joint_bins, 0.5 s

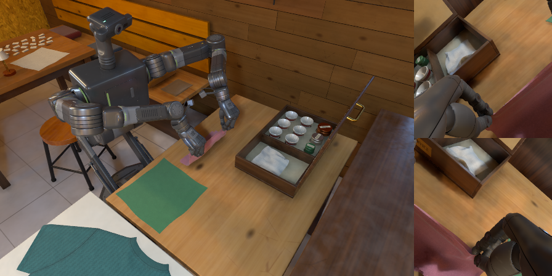R joints 119 8 -110 98 -102 60 -97, 484 89 72, -15 4 -99, 96 25 -13, 0, tips 14 37 124, 24 47 125, 4 49 124, -10 43 56, -22 42 51. L joints 120 72 -110 122 75 -64 53, 462 287 72, -13 -7 -99, -99 4 13, 0, tips 15 -40 124, 22 -49 125, 8 -50 124, -10 -43 56, -22 -41 51. Torso joints 189. Base. Camera 1130 -452 899, -54 51 -67, 70 72 -2

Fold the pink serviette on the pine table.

108 119 127 86 145 123 90 0 128 128 128 128 128 128 128 128 128 128 128 128 128 128 128 111 106 126 90 142 139 113 0 128 128 128 128 128 128 128 128 128 128 128 128 128 128 128 128 128 128 128
